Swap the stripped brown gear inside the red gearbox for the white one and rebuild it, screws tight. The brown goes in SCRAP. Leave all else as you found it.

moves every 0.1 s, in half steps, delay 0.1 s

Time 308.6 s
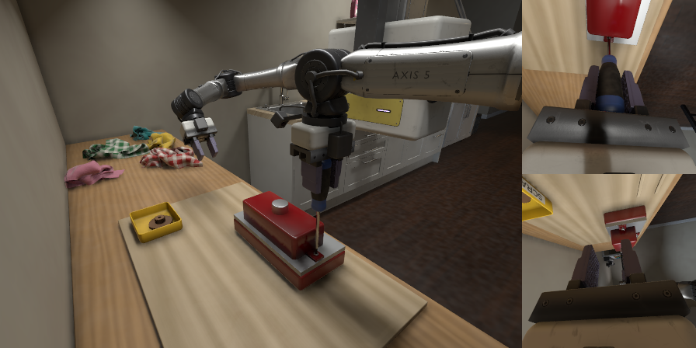C523 R456563436538575445583500556033e463522539 L521551355500600500586500550029e587503306

hold
L502506501500540500500
L502506501500578500500
L502506501500598500500e500504500
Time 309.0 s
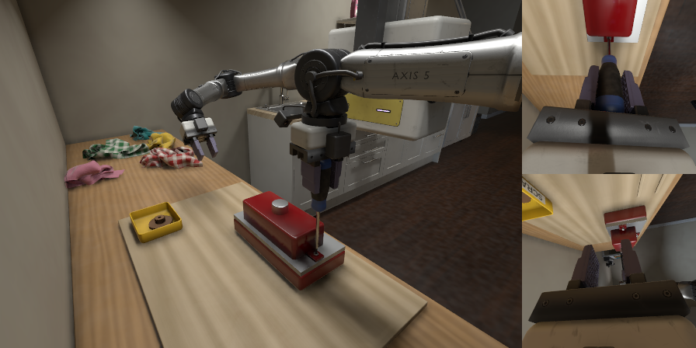C523 R456564436538575445583500556033e463522539 L521551355500600500596500527029e587504306

L502506501500600500500
L500506500500600500500
L500506500500598500500e500504500
L502506501500580500500
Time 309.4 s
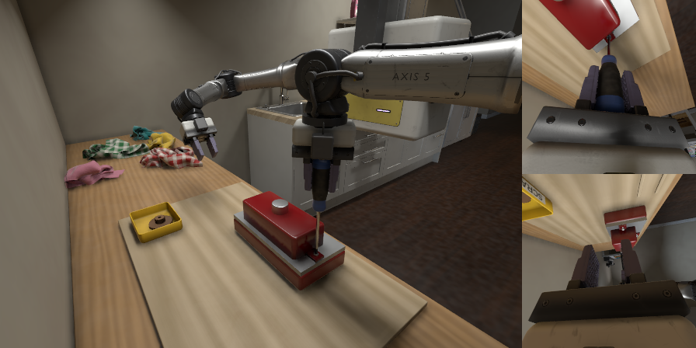C523 R456564436538575445583500556033e463522539 L521551355500600500592500460029e587504306

L502506501500560500500
L502506501500550500500
L500506500500548500500
L502506501500546500500
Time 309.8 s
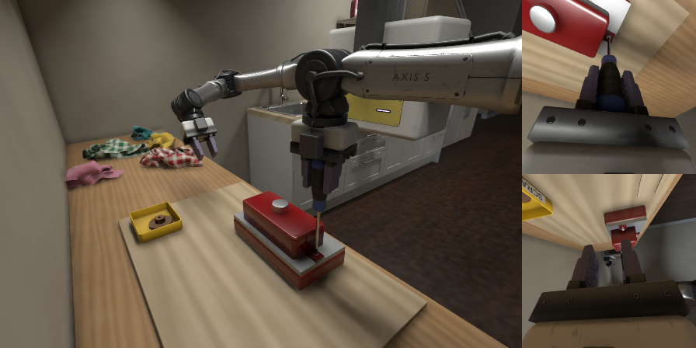C523 R456564436538575445583500556033e463522539 L521551355500600500570500429029e587504306

L502506501500546500500
L502506501500546500500
L500506500500546500500e500500500
L500506500500546500500
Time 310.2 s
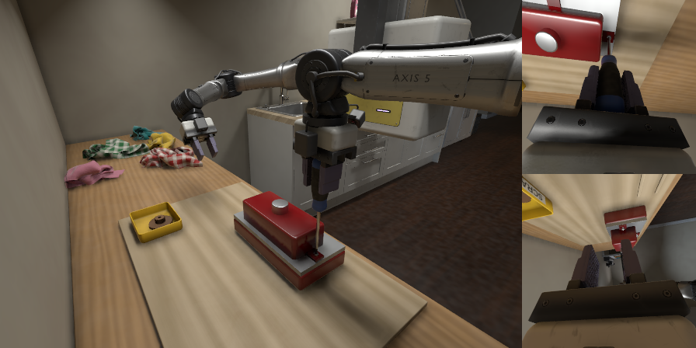C523 R456563436538575445583500556033e463522539 L521551355500600500545500411029e587505306

L500506500500548500500
L500506500500548500500
L502506501500548500500
L502506501500548500500
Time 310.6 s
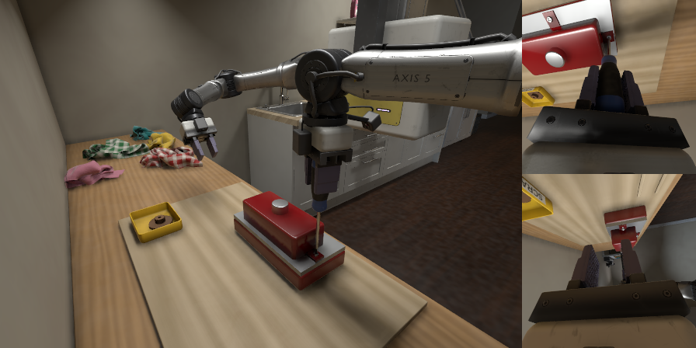C523 R456564436538575445583500556033e463521539 L521551354500600501515501401029e587505306

L501506503500546500500
L499506502500536500500
L499506502500526500500
L502506501500520500500
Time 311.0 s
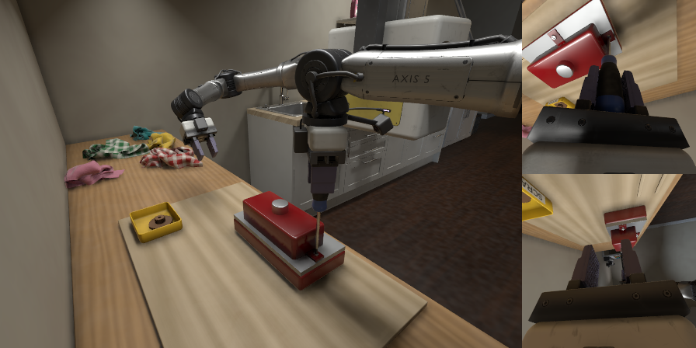C523 R456564436538575445583500556033e463521539 L521551354500600500492500400029e587506306

L500500500500496500500
hold
hold
L500500500500500500500
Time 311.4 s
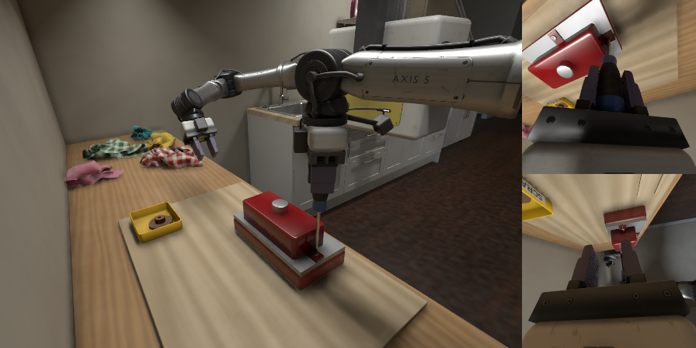C523 R456563436538575445583500556033e463522539 L521551354500600500494500400029e587506306

hold
L500494500
L500484500
L504478502500496500500
L507478504500490500500
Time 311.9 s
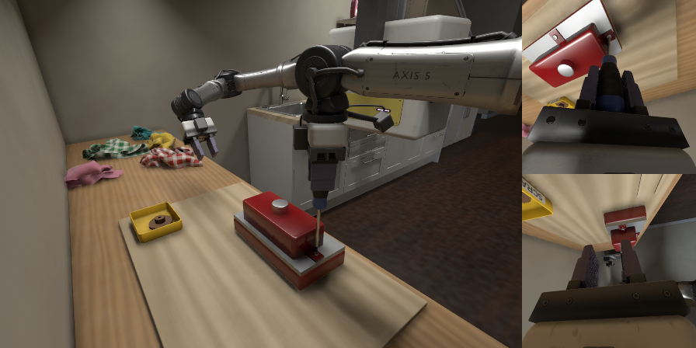C523 R456563436538575445583500556033e463521539 L521549355500600500495500400029e587505306

L519480511500480500500
L539480520500468500500
L554484530500456500500
L558492539500452500500
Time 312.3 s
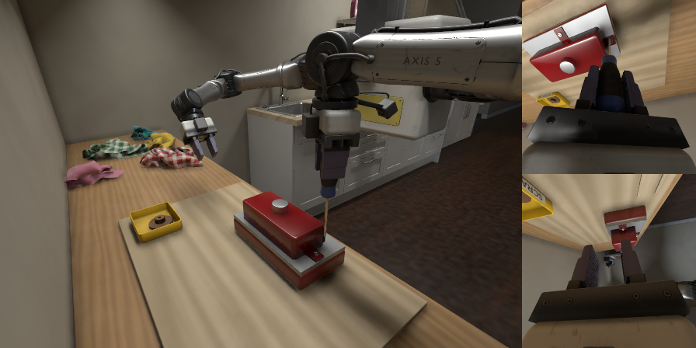C523 R456563436538575445583500556033e463521539 L528545358500600500516500401029e591502305

L538498551500450500500
L504500559501450498500e457486513
L471500569501448498500e422482525
L449500572500448500500e405484535
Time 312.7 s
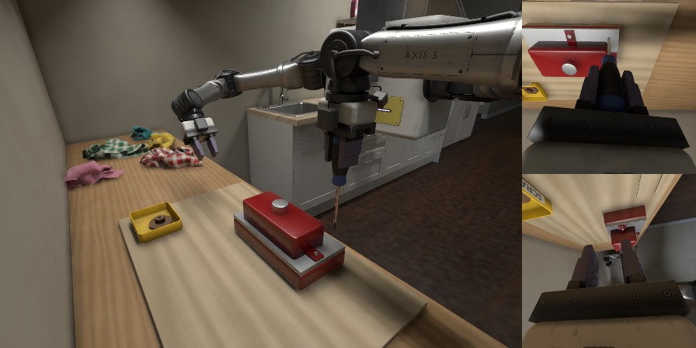C523 R456563436538575445583500556033e463521539 L531544370500600500550500413029e583500308

L442502573500450500500e405488539
L444504568502452501500
L453504556502458501500
L468506537499470502500
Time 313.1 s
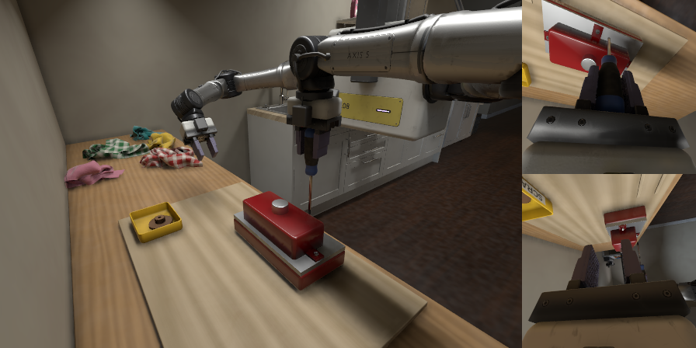C523 R456564436538575445583500556033e463522539 L520545384500600500575500434029e566498316

L481506522500482500500
L492504510500492500500
L499500502
hold
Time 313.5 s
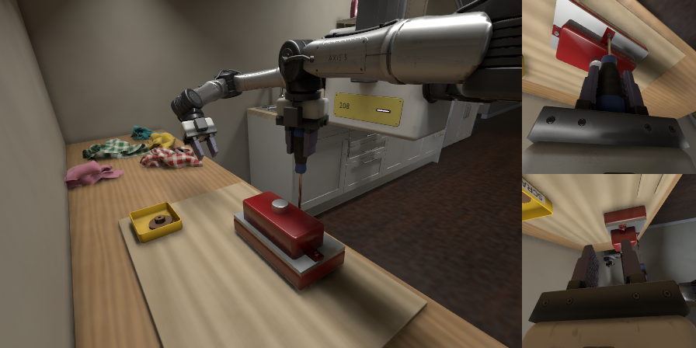C523 R456563436538575445583500556033e463522539 L517546387500600500581500441029e562498318

hold
L501504498
L499508497
L499512497
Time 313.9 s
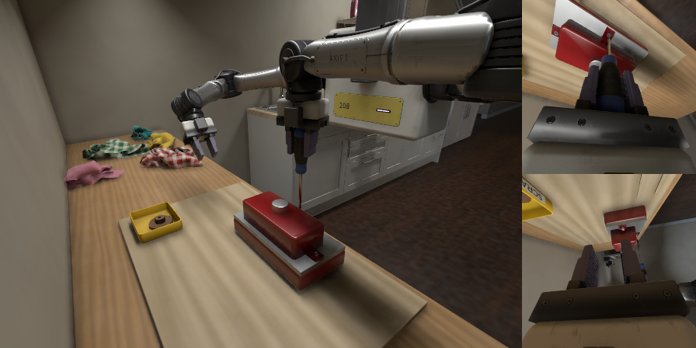C523 R456564436538575445583500556033e463522539 L517547386500600500581500441029e562499318

L500512500
L500512500
L500512500
L500510500
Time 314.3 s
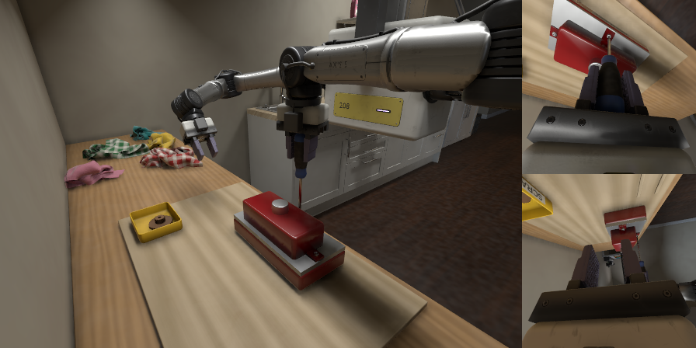C523 R456564436538575445583500556033e463522539 L517549386500600500581500441029e562500318

L500508500
hold
hold
L501504498500548500500
L501504498500598500500
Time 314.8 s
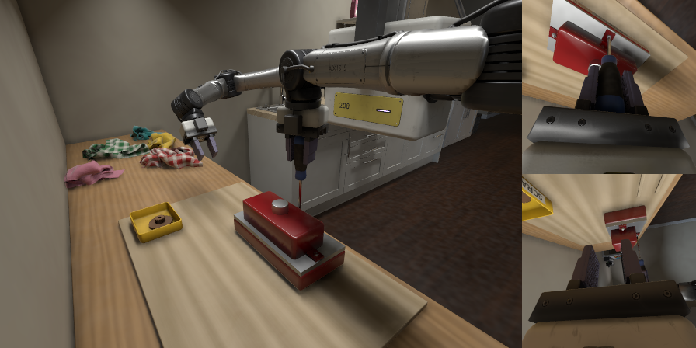C523 R456564436538575445583500556033e463522539 L517550386500600500579500439029e562501318

L500504500499624502500
L500504500499624502500e501504498
L500504500500626500500
L500504500500626500500
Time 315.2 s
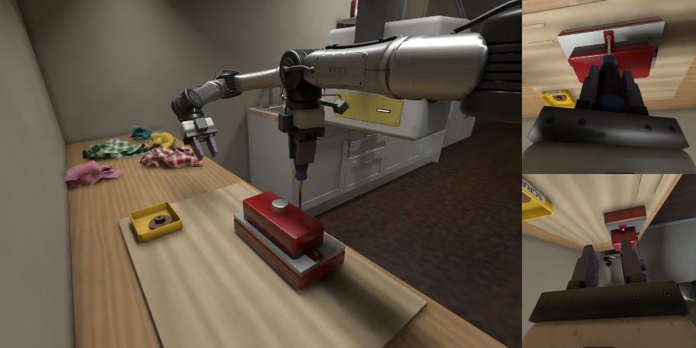C523 R456564436538575445583500556033e463522539 L517550386500600500507500400029e562502317

L500504500499626502500
L501504498499626502500e500508500
L501504498500626500500
L498504499500626500500
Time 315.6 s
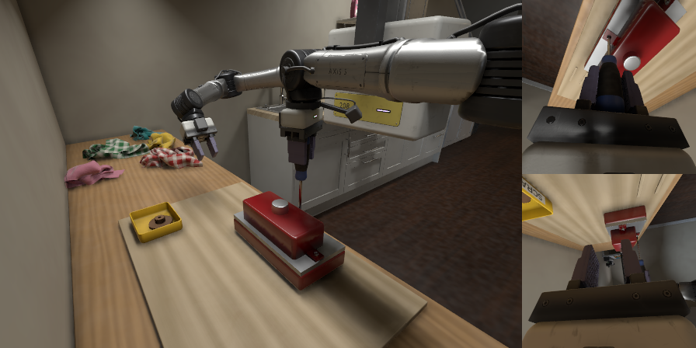C523 R456563436538575445583500556033e463521539 L517550386500600500428500431029e562504317

L498504499500626500500e500504500
L500504500499626502500
L500504500499626502500
L500504500499626502500
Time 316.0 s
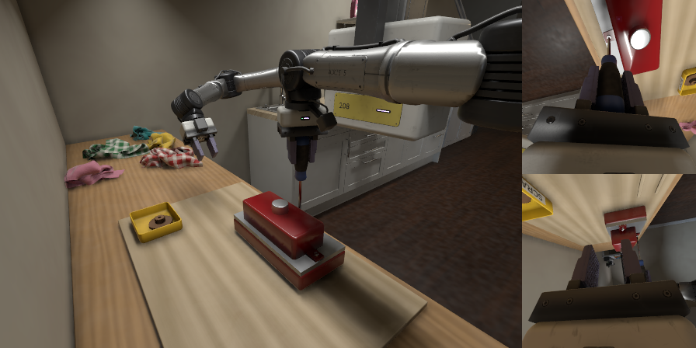C523 R456564436538575445583500556033e463522539 L517550386500600501401500512029e562505317

L498504499500626500500
L500504500500628500500e501502498
L500504500499628502500
L500504500499626502500
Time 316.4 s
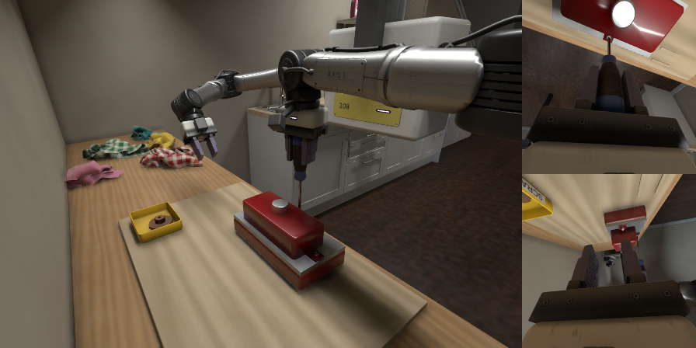C523 R456563436538575445583500556033e463522539 L517550386500600501447500585029e562506317

L500504500499626502500
L500504500500626500500
L500504500500626500500e501500498
L500504500499618502500
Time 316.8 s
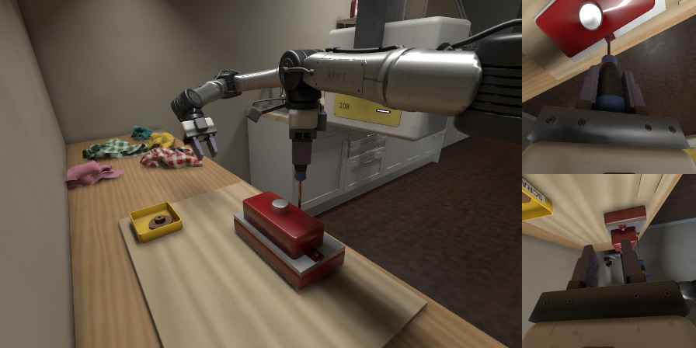C523 R456564436538575445583500556033e463522539 L517550386500600500531499595029e562507317

L500496500499578502500
L500488500500524500500
L500486500500458500500
L498492499500406500500
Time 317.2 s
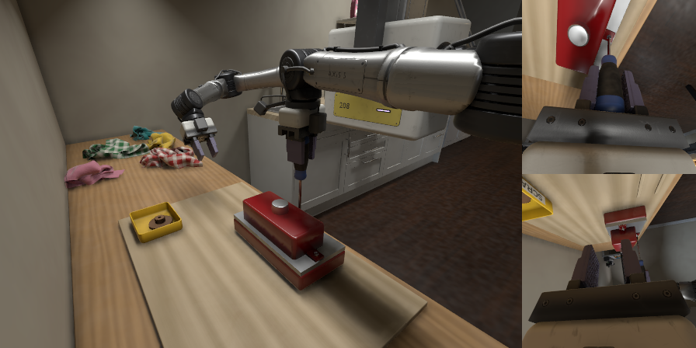C523 R456564436538575445583500556033e463522539 L517549386500600500566500575029e562506317

L500498500500380500500
L500500500500376500500e499490502
L500500500500376500500
L500498500500376500500
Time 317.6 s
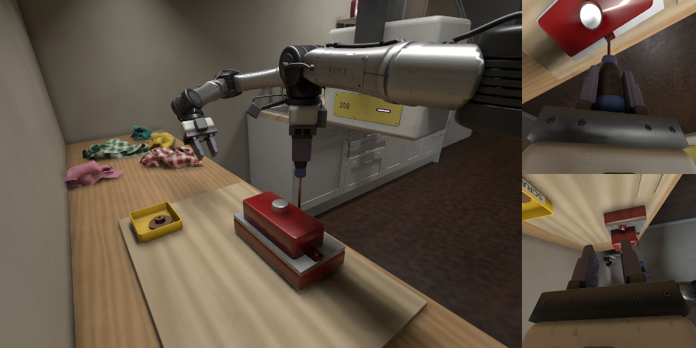C523 R456563436538575445583500556033e463521539 L517548386500600500489500599029e562505317

L501500498500376500500e504488497
L501498498500376500500
L501500498500376500500
L500500500500376500500
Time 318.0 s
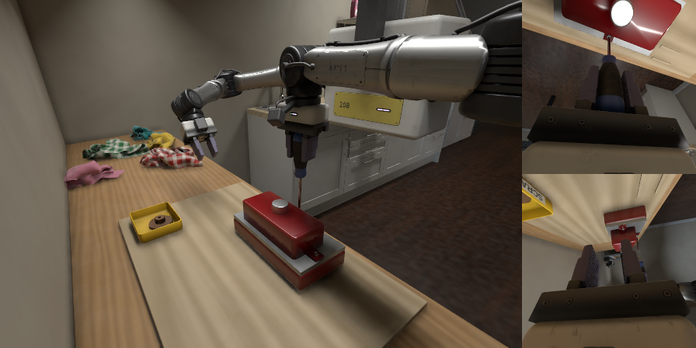C523 R456564436538575445583500556033e463521539 L517548386500600500417500555029e562503317

L500500500500376500500
L500498500500374500500e499488502
L500498500500374500500
L500500500500376500500
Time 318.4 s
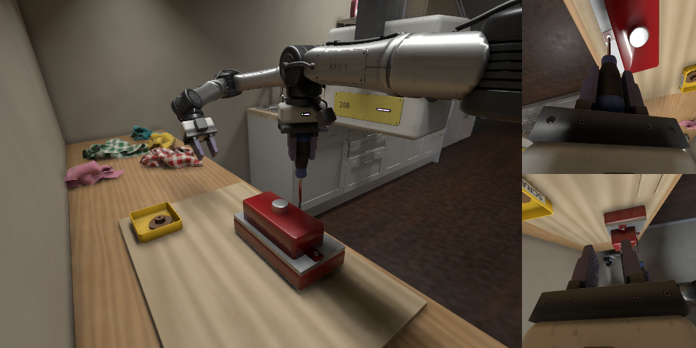C523 R456563436538575445583500556033e463521539 L517548386500600500404500471029e562501318

L502502501502376501500e501492503
L502500501502376501500
L500498500500374500500
L500498500501374498500e498488504
